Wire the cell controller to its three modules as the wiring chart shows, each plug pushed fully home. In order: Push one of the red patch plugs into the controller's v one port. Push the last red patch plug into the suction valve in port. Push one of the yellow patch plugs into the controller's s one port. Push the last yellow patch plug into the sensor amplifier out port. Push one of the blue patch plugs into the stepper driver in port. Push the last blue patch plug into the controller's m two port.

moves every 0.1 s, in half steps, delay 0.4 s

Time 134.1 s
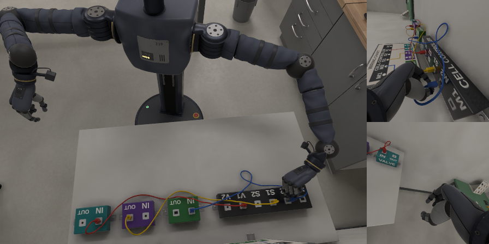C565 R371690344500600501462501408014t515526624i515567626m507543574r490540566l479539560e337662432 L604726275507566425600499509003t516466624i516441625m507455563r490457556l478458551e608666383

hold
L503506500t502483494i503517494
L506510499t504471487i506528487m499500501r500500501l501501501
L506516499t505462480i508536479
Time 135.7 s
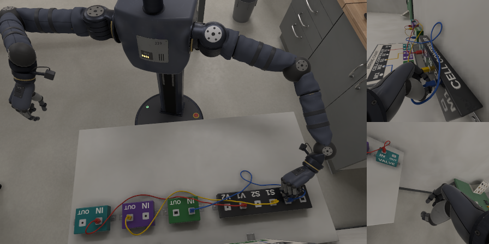C565 R370690345501600500462500408014t515526624i515567626m507543574r490540566l479539560e337662432 L605730275506565424600500509000t512462622i515438626m506455563r490457556l478458551e607670381

L501504498
L500498497
L498492499
L498492499
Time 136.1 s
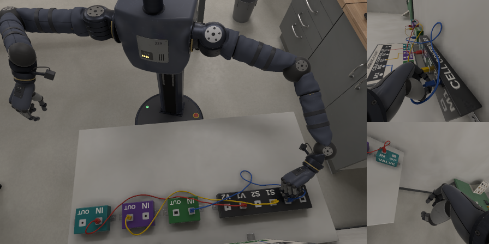C565 R370690345500600500462501408014t515526624i515567626m507543574r490540566l479539560e337662432 L605730275506565425600501509000t512461622i515437626m506455563r490457556l478458551e607670381

hold
hold
L500496500t504473487i506532485
L500500500t501490497i502512497
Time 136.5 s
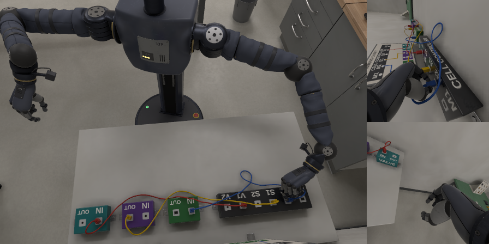C565 R371689344500600501462501408014t515526624i515567626m507543574r490540566l479539560e337662432 L605729275507567426600500509000t513462622i515438626m506455563r490457556l478458551e607669382

Lt500501500i500499500
Lt500502500i499498500
Lt500503499i499497499
L500500503t500503500i500496500
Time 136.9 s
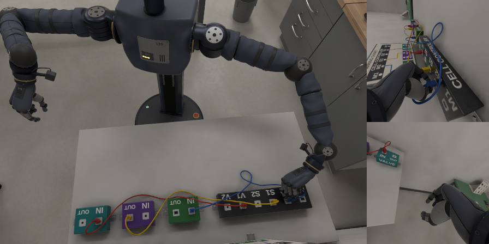C565 R371689344500600501462501408014t515526624i515567626m507543574r490540566l479539560e337662432 L605729275507566425600500509001t514463623i516437626m506455563r490457556l478458551e607669382

L497490513t501508501i500495500m500501505r500502503l500502504
L498476529i500499500r500501503l500501503
L496458555t501505501m500500506r500502506l501502505
L493442578m500502504r500501503l500500503
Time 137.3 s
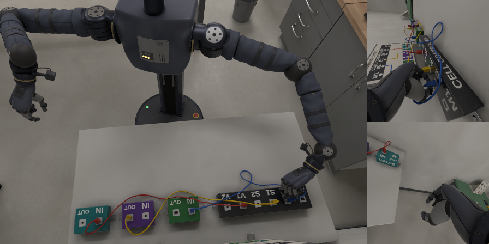C565 R371689344500600501462501408014t515526624i515567626m507543574r490540566l479539560e337662432 L605729275507566425600500509006t514466623i515434626m506455563r490457556l478458551e607669382

L492436590m500502504l500500503
L492438592m500501503r500500502l500500502
L491440591e503472598
L492442590r500500502l501500501e497492599
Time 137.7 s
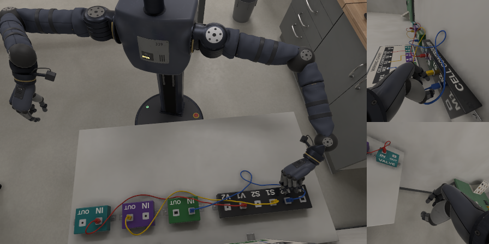C565 R371689344500600501462501408014t515526624i515567626m507543574r490540566l479539560e337662432 L604721286507566425600499509013t515473624i515432626m506457569r490459562l478460556e611664395

L492452580m500499501r500500502l501500501e493504588
L494462564
L496474545m500499501r500500502l500501501
L498482526m500499501r500501501
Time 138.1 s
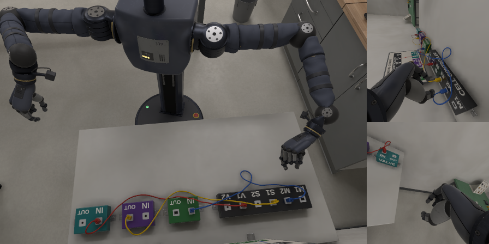C565 R370689344500600501462501408014t515526624i515567626m507543574r490540566l479539560e337662432 L602707306508566425600499509013t515473624i515432626m506458572r490459564l478460558e612658418

L499492512m500499501
Lm500499501
hold
hold
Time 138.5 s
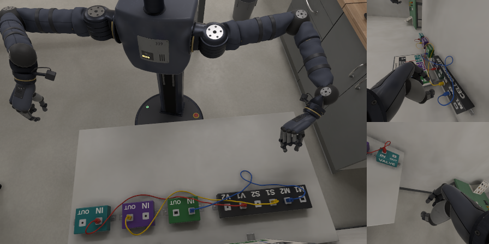C565 R371689344500600501462501408014t515526624i515567626m507543574r490540566l479539560e337662432 L601701317507566425600499509013t515473624i515432626m506457573r490460566l479461559e610657429

hold
hold
hold
hold
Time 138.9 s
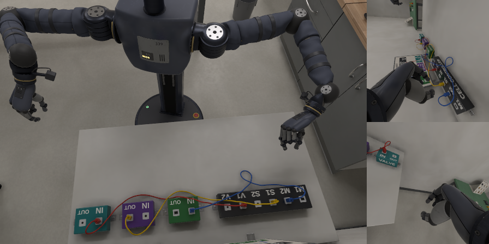C565 R371689344500600501462501408014t515526624i515567626m507543574r490540566l479539560e337662432 L601701317507566425600499509014t515473624i515432626m507456574r490460566l478461559e610657429

hold
hold
hold
hold
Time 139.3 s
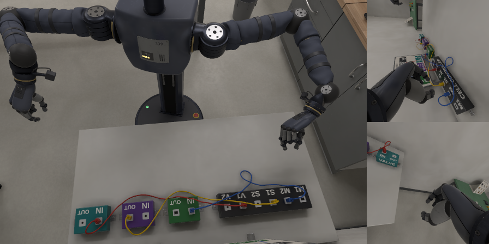C565 R371689344500600501462501408014t515526624i515567626m507543574r490540566l479539560e337662432 L601701317507566425600500509014t515473624i515432626m507456574r490460566l478461559e610657429

done
